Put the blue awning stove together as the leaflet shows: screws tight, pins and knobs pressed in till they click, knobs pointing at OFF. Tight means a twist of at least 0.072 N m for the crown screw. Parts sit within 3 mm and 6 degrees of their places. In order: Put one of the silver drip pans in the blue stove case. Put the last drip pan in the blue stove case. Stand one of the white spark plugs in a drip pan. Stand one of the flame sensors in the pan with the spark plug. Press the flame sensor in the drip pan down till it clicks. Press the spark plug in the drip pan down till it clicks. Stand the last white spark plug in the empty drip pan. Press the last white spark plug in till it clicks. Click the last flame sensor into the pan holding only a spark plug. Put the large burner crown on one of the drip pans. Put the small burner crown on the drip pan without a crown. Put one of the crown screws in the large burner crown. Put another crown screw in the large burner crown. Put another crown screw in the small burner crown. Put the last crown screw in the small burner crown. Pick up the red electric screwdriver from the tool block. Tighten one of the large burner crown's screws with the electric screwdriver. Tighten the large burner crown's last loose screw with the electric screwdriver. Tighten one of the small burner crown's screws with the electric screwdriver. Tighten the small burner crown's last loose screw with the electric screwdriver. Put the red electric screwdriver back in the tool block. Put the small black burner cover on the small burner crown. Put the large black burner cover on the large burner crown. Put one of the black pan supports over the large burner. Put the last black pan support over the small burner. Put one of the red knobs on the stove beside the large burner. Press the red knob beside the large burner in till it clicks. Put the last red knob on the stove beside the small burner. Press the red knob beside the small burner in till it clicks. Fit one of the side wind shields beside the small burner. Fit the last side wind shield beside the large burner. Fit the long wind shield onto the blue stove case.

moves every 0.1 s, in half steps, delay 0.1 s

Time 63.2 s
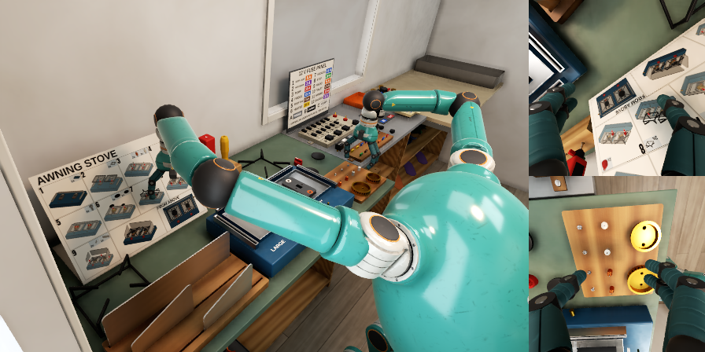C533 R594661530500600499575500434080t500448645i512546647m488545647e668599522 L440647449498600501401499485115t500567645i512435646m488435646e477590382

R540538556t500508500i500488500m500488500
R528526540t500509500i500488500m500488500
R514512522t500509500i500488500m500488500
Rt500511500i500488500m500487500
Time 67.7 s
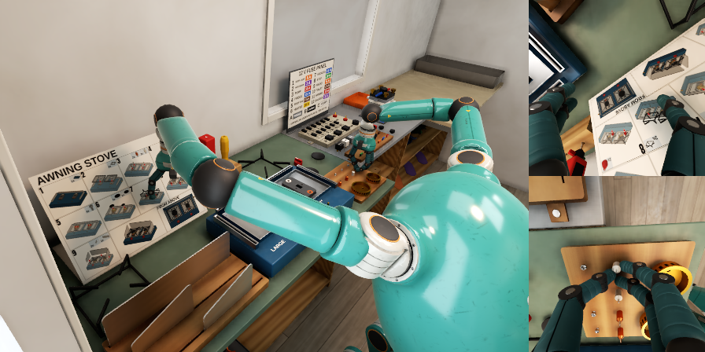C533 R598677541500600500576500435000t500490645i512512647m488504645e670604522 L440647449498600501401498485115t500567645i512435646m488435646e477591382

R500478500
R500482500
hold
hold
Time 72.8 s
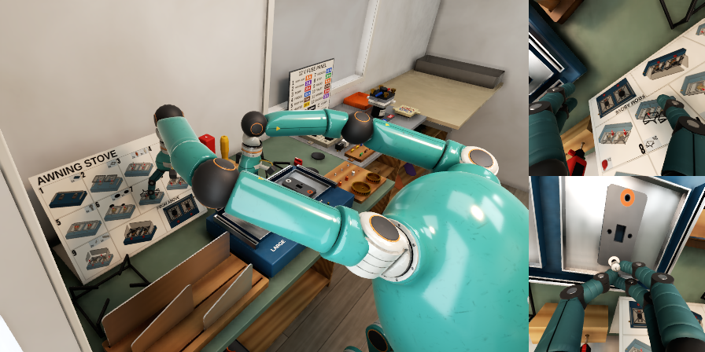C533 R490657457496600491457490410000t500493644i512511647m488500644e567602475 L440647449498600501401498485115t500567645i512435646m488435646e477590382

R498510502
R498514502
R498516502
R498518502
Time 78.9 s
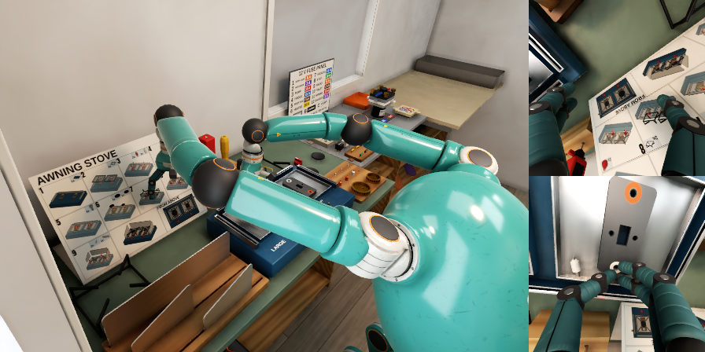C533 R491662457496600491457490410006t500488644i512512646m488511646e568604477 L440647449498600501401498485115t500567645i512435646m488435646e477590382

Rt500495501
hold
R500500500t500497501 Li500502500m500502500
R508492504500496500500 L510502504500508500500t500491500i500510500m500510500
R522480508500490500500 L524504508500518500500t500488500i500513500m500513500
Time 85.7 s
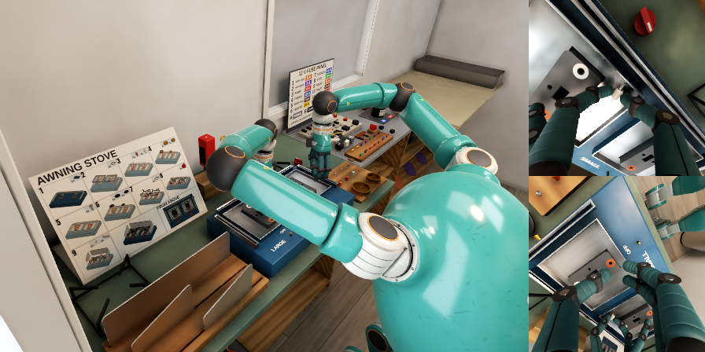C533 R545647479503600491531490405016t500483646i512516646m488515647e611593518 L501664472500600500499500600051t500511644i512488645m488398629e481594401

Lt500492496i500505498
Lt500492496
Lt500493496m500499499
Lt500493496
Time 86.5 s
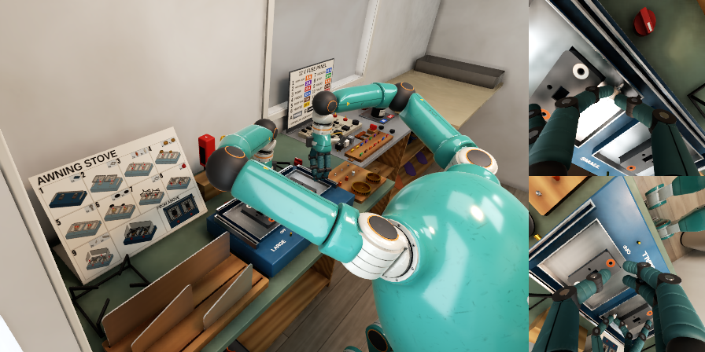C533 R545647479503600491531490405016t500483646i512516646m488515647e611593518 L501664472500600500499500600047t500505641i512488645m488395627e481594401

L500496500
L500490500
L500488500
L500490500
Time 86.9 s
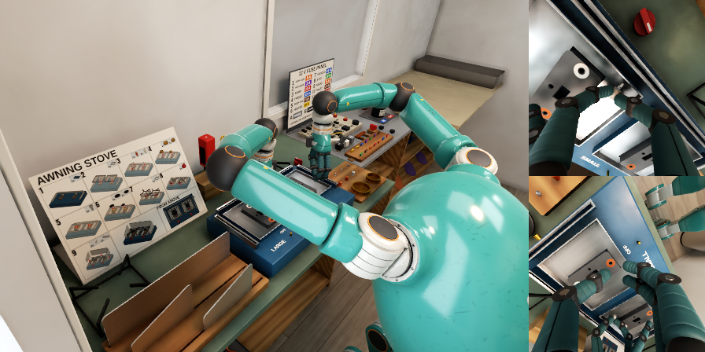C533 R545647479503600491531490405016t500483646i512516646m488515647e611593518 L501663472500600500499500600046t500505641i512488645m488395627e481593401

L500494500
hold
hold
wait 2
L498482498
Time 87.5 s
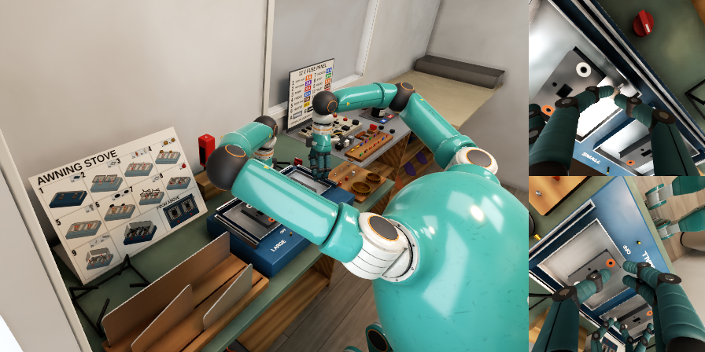C533 R545647479503600491531490405016t500483646i512516646m488515647e611593518 L501662472500600500499500600046t500505641i512488645m488395627e481593400

L494466494
L480460484
L466460472
L454460460
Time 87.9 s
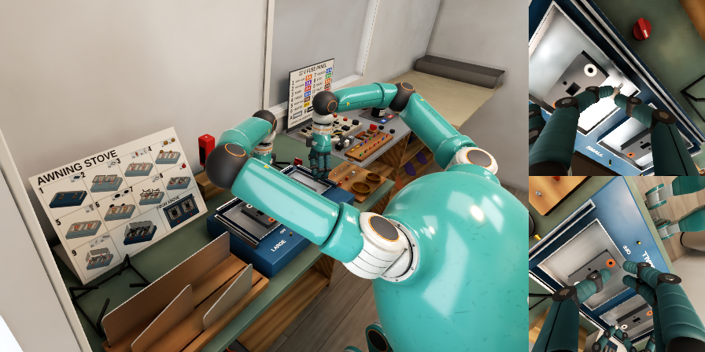C533 R545647479503600491531490405016t500483646i512516646m488515647e611593518 L499656471500600500499500600046t500505641i512488645m488395627e481591398

L446462454
L440474448e490490440
L436486444
L436494444
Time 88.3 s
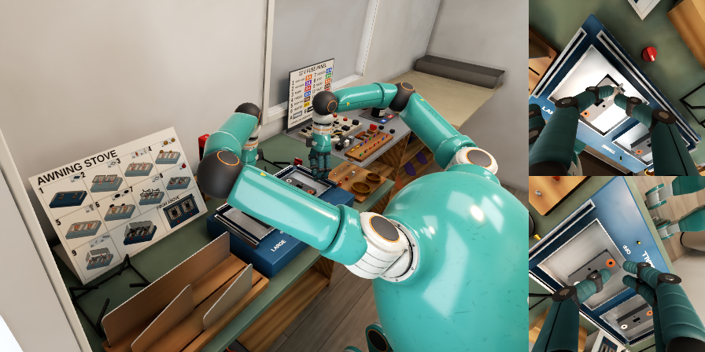C533 R545647479503600491531490405016t500483646i512516646m488515647e611593518 L488649461500600500499500600046t500505641i512488645m488395627e478589386

L434500444
L434500446
L432500444
L434502444
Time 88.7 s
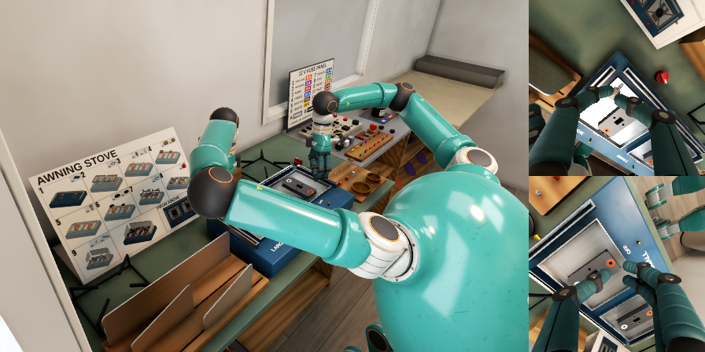C533 R545647479503600491531490405016t500483646i512516646m488515647e611593518 L473648449500600500499500600046t500505641i512488645m488395627e476591373

L434502444
L434504444e502506458
L436512446e504502464
L446532452
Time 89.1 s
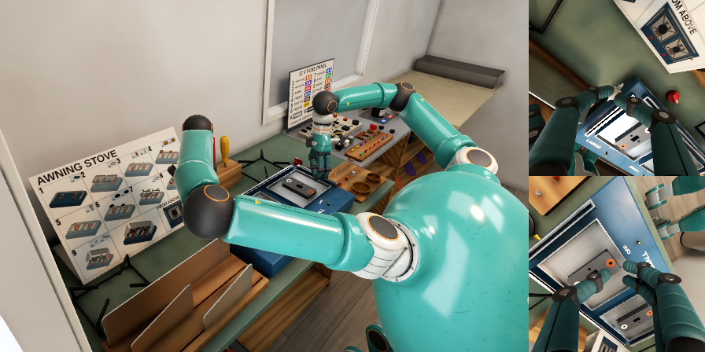C533 R545647479503600491531490405016t500483646i512516646m488515647e611593518 L458648436500600500499500600046t500505641i512488645m488395627e476593363

L456554462
L470572476
L486580488
L496576496
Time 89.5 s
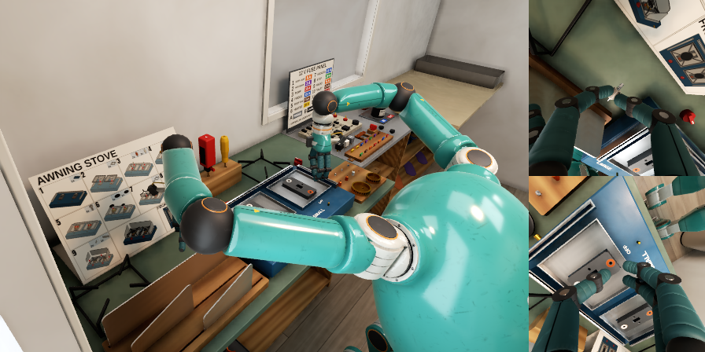C533 R545647479503600491531490405016t500483646i512516646m488515647e611593518 L448659428500600500499500600046t500505641i512488645m488395627e476596358

L500566500
L500554502
L500538502
L500520500
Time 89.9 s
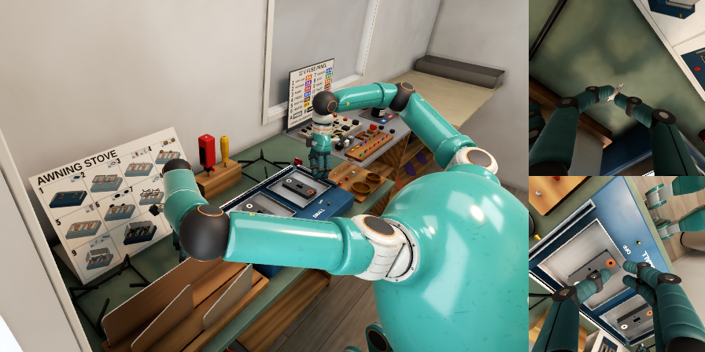C533 R545647479503600491531490405016t500483646i512516646m488515647e611593518 L448674427500600500499500600046t500505641i512488645m488395627e475600359

hold
hold
L500508500
L500516500
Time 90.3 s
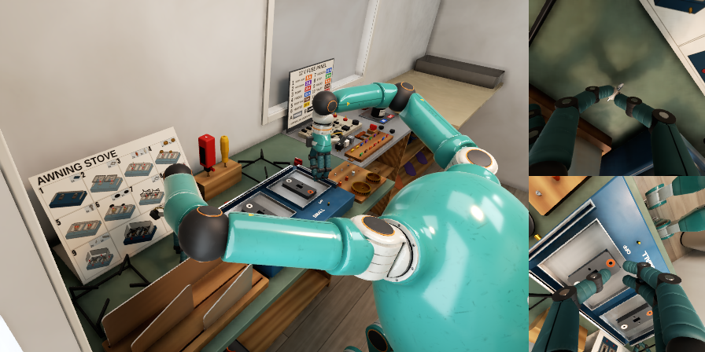C533 R545647479503600491531490405016t500483646i512516646m488515647e611593518 L448677427500600500499500600046t500505641i512488645m488395627e474601359

L500520500
L500518500
hold
hold
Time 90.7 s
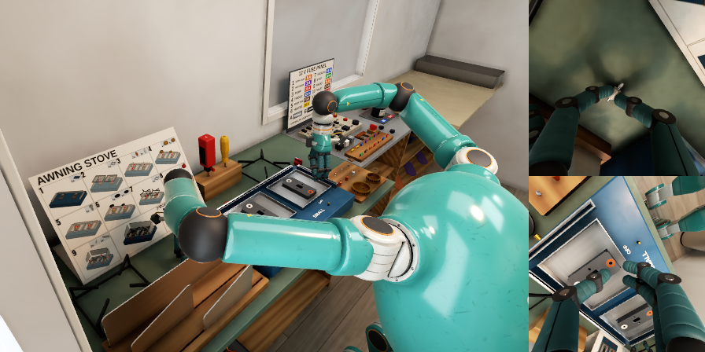C533 R545647479503600491531490405016t500483646i512516646m488515647e611593518 L448681427500600500499500600046t500505641i512488645m488395627e474602359

L500500500
hold
hold
L500502500
L500504500
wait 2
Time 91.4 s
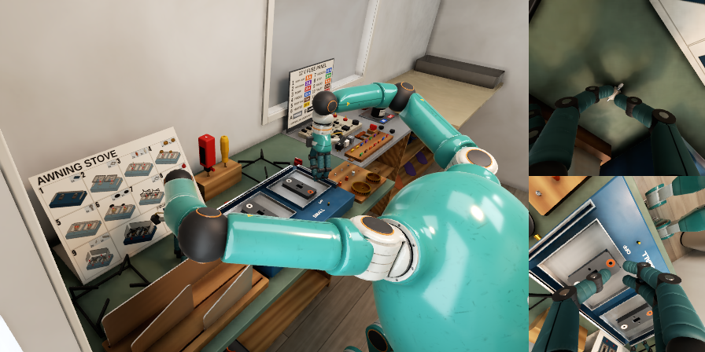C533 R545647479503600491531490405016t500483646i512516646m488515647e611593518 L448681427500600500499500600046t500505641i512487645m488395627e474602360

L500502500t500507505i500497502m500539520
L500500500m500543520
L500500500i500497501
Lm500519503
Lm500513500
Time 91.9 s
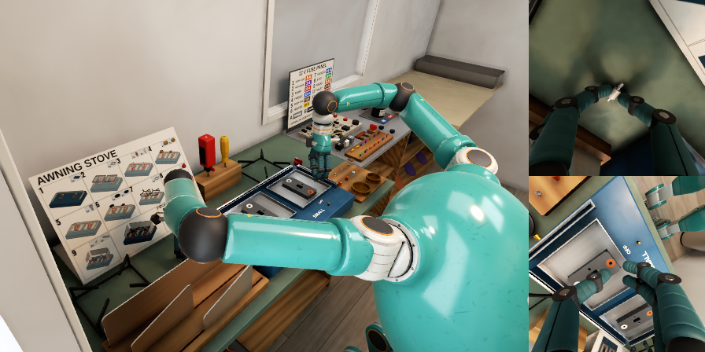C533 R545647479503600491531490405016t500483646i512516646m488515647e611593518 L448681427500600500499500600034t500511645i512485647m488433646e474602360

Lm500512500
Lm500512500
Lm500513500
Lm500513500
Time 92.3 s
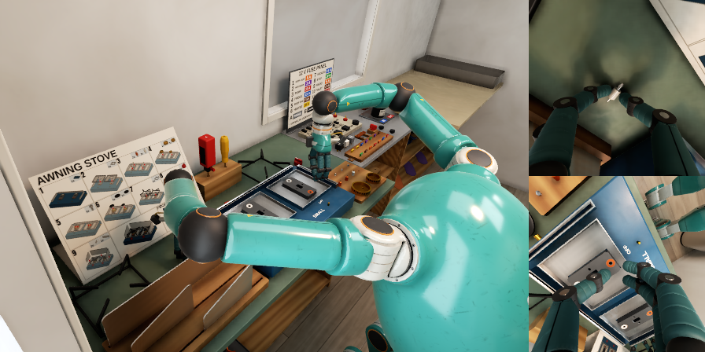C533 R545647479503600491531490405016t500483646i512516646m488515647e611593518 L448681427500600500499500600028t500512646i512484646m488448646e474602360

Lm500512500
L500494500m500512500
L500482500m500512500
L500472500m500512500
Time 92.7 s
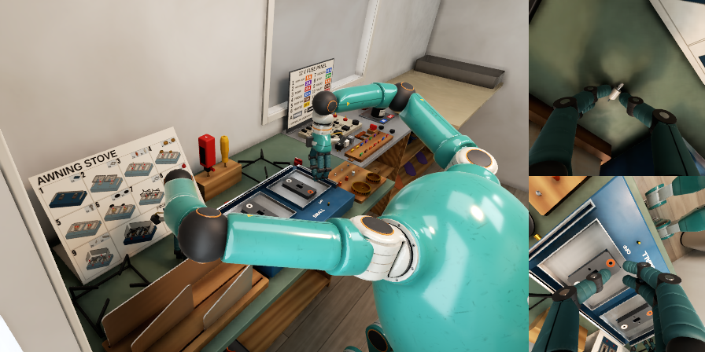C533 R545647479503600491531490405016t500483646i512516646m488515647e611593518 L448680427500600500499500600021t500512646i512484646m488462646e474602359

L500472500m500512500
L500478500m500512500
Lm500512500
Lt500505500m500508500
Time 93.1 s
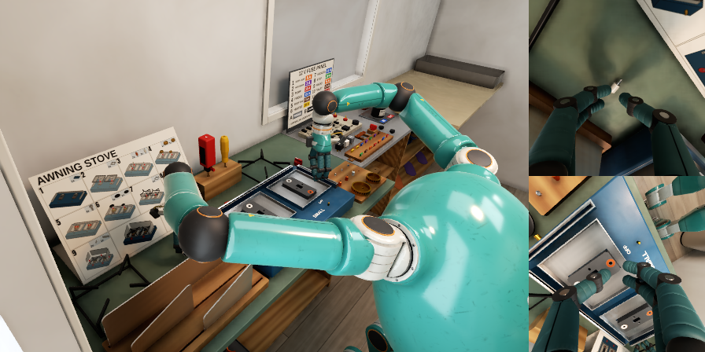C533 R545647479503600491531490405016t500483646i512516646m488515647e611593518 L448675427500600500499500600014t500512646i512484646m488476647e475601358

hold
L500500500
Lt500504501i500498501m500499501
Lt500515504i500486504m500486504
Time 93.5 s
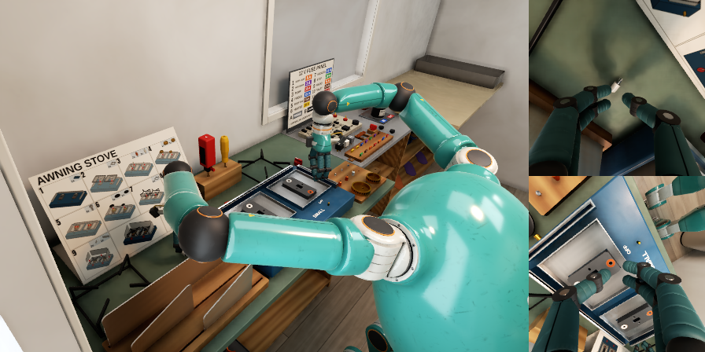C533 R545647479503600491531490405016t500483646i512516646m488515647e611593518 L448675427500600500499500600015t500516646i512484646m488484647e475600358

Lt500532505i500472505m500473505
Lt500541503i500458502m500458502
Lt500539498i500456497m500456497
Lt500530495i500471497m500471497
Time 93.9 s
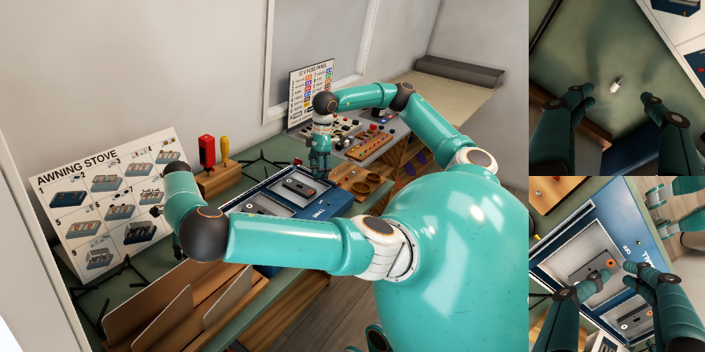C533 R545647479503600491531490405016t500483646i512516646m488515647e611593518 L448675427500600500499500600082t500551651i512452652m488452652e475600358

Lt500518495i500481495m500481495
hold
Li500495498m500495498
Lt500502499 B501501500
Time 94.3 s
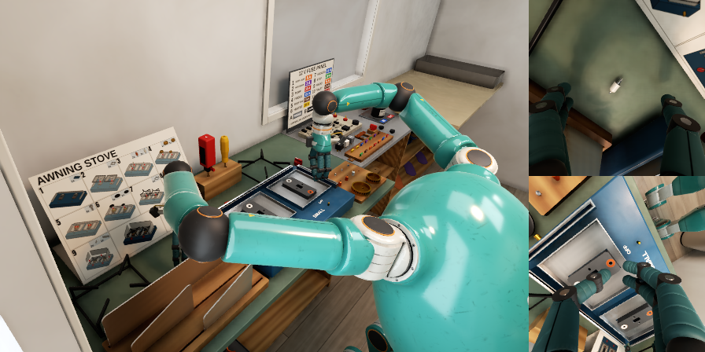C533 R545647479503600491531490405016t500483646i512516646m488515647e611593518 L448675427500600500499500600126t500574646i512427647m488427647e475600358

B503502499
B503503498
hold
hold
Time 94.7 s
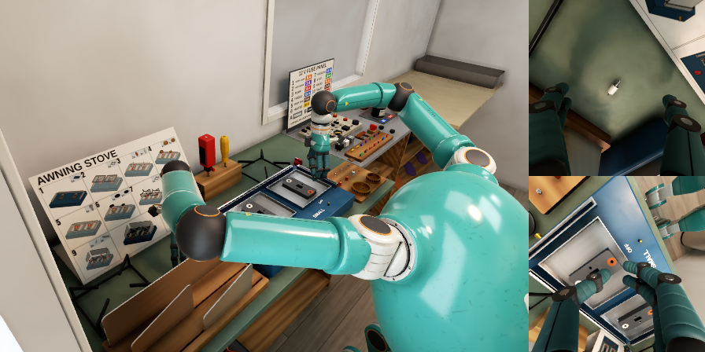C533 R544647479503600491531490405016t500483646i512516646m488515647e610593518 L447675428500600500500500600126t500575645i512426646m488426647e473600359

hold
hold
hold
hold
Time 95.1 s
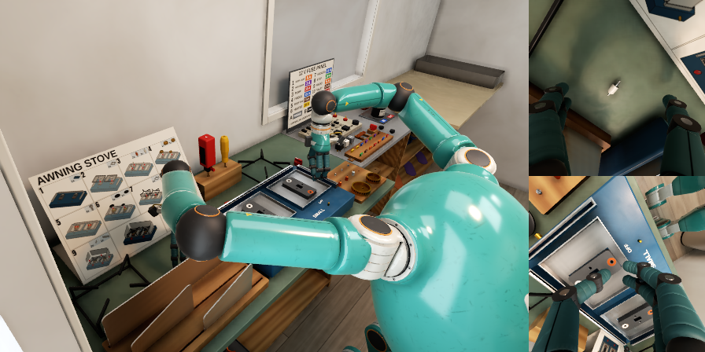C533 R544647479503600491531490405016t500483646i512516646m488515647e610593518 L447675428500600500500500600126t500575645i512426646m488426647e473600359

hold
L504500496500506500500t500495500i500506500m500505500
L506502492500512500500t500488500i500513500m500512500
L506502492500514500500t500488500i500512500m500512500
L506502492500514500500t500490500i500511500m500511500
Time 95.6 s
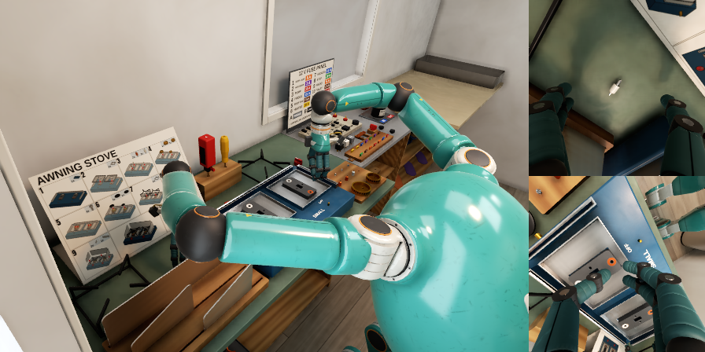C533 R544647479503600491531490405016t500483646i512516646m488515647e610593518 L448675427500600500504500600121t500570646i512432647m488432647e473600358

Lt500493500i500511500m500511500
Lt500494500i500512500m500511500
L500500500t500495500i500511500m500511500
Lt500494499i500512497m500511498
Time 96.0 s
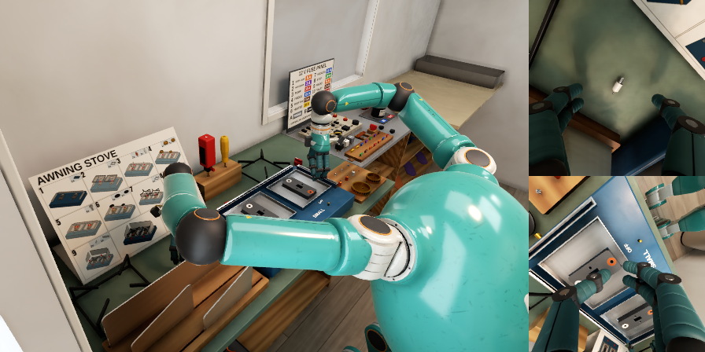C533 R544647479503600491531490405016t500483646i512516646m488515647e610593518 L448675426500600500510500599095t500558646i512447647m488446647e474600357

Lt500493500i500512493m500511494
Lt500492500i500513487m500512489
Lt500491499i500512487m500513486
Lt500491495i500510490m500511489
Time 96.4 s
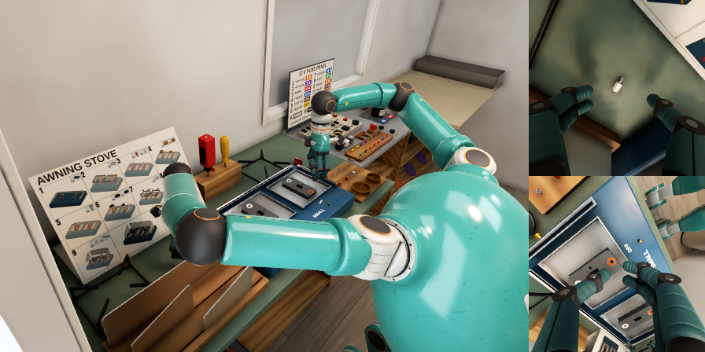C533 R544647479503600491531490405016t500483646i512516646m488515647e610593518 L448675426500600500510500599072t500551646i512462640m488461641e474600357

Lt500491492i500510496m500511494
Lt500490488i500509498m500510498
Lt500488488i500512500m500512500
Lt500490492i500507500m500511500
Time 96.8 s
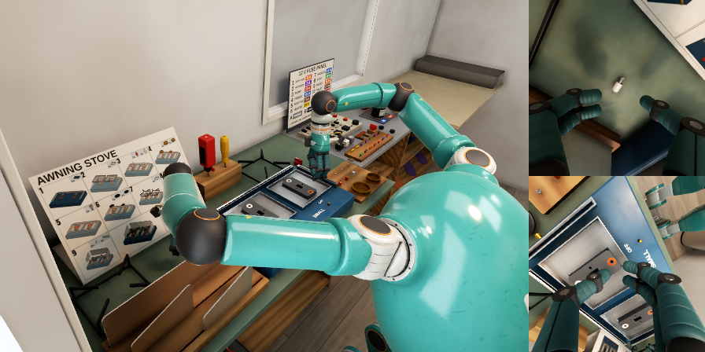C533 R544647479503600491531490405016t500483646i512516646m488515647e610593518 L448675426500600500510500599047t500538638i512475631m488474631e474600357

Lt500492496i500505500m500505500
Lt500494499i500504500m500504500
Lt500495500
Lt500492500
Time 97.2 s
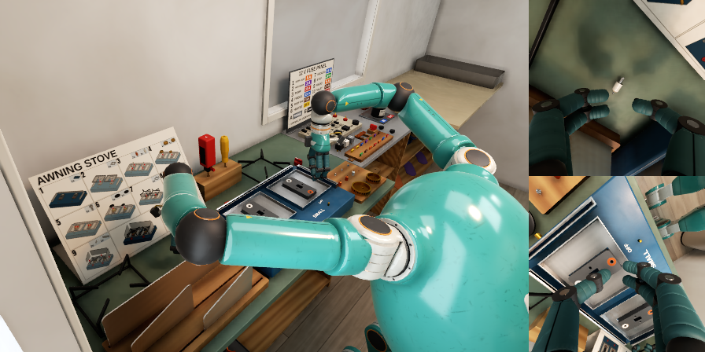C533 R544647479503600491531490405016t500483646i512516646m488515647e610593518 L448675426500600500510500599027t500527630i512483631m488483631e474600357

hold
Lt500494500
Lt500495500
Lt500498499i500503499m500502499
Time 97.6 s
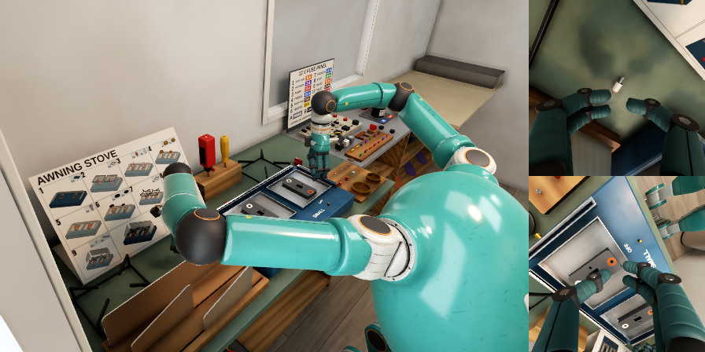C533 R544647479503600491531490405016t500483646i512516646m488515647e610593518 L448675426500600500510500599018t500520630i512485631m488485631e474600357

Lt500498500i500501500m500500499
Lt500499500i500499500
Li500499500m500499500
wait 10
L500516500
